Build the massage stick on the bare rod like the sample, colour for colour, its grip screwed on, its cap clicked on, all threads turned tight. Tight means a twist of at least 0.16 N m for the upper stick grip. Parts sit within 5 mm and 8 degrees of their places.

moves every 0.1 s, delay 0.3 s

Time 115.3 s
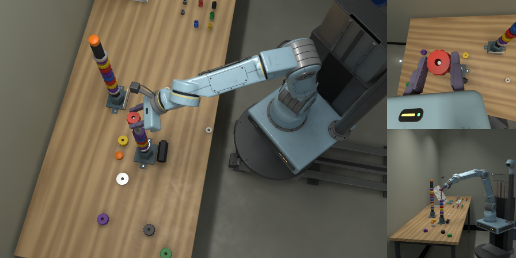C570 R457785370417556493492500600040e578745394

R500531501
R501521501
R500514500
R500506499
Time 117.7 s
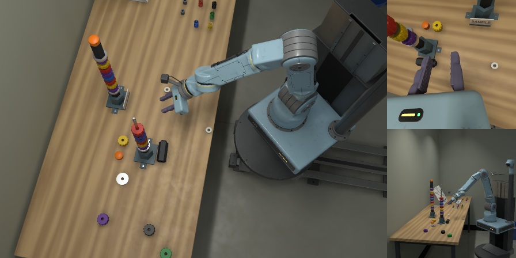C570 R478833405422561486482500598034e575744402

R502537539500496497500
R500536537500497498500
R498537536501497498500
R496536534501498498500
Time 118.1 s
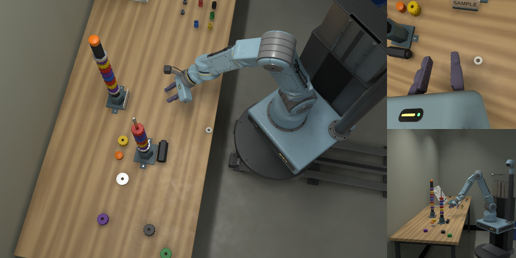C570 R480849421426565482476500597034e559750404

R497528524500498499500
R499518514
R500508506
R500503503
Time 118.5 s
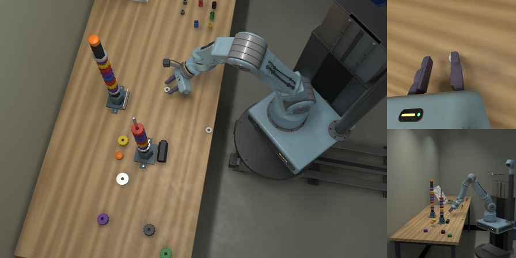C570 R479864435428567479473500596034e542760410

hold
hold
R496505498
R492511496501501499500
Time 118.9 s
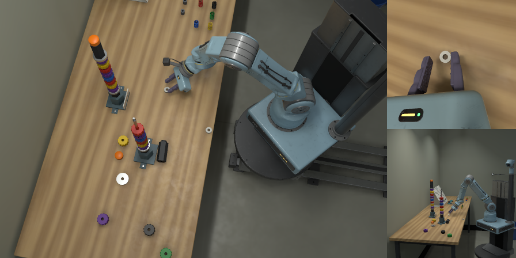C570 R479866437428567479472500596034e539762412

R493515497
R497514499500500500500
R500509501
hold
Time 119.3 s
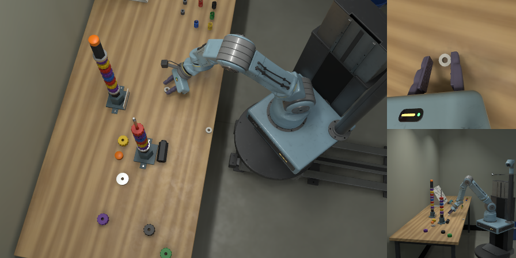C570 R477870436429567480473500596034e536765410

hold
R500500500500500500478
hold
hold
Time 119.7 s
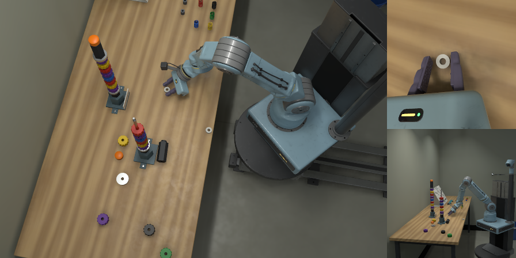C570 R477872436429567480473500596034e534767411

hold
hold
hold
R500498499
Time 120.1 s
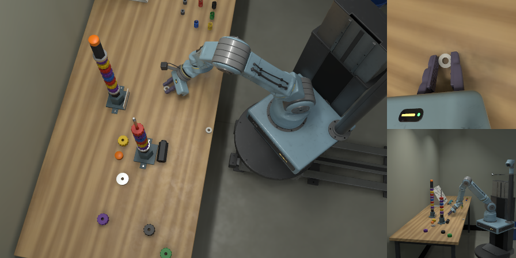C570 R477872436429567480473500596022e534767411

R500491499
R499482497
R497469487
R496460477
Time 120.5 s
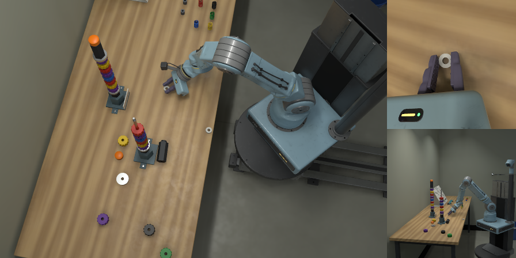C570 R477871436429567480473500596022e535766410

R495454471
R495454470500499500500
R495453468
R495454468
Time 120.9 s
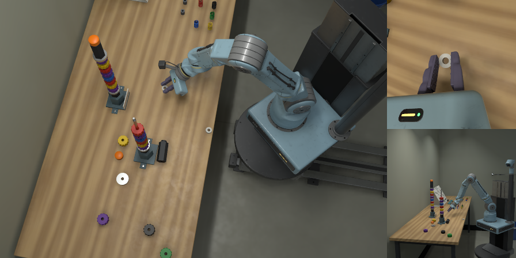C570 R475855427429567480473500596022e550755406

R495455468500499500500
R495455468
R495457469
R495459469500499501500
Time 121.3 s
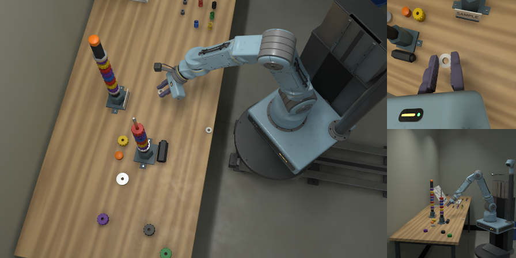C570 R473835413429567479471500596022e568746405

R495460470
R495461471
R495460469500499500500
R494458467
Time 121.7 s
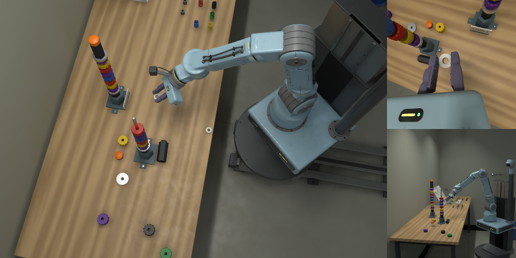C570 R471817400429567478470500595022e579743405

R493457466
R492458466499499500500e503501485
R491459466e499503482
R489459466e494504481
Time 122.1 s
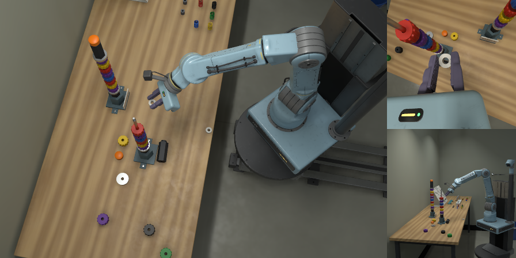C570 R469798386429567478469500595022e584742402

R488465471
R489476479
R492487488
R495494495
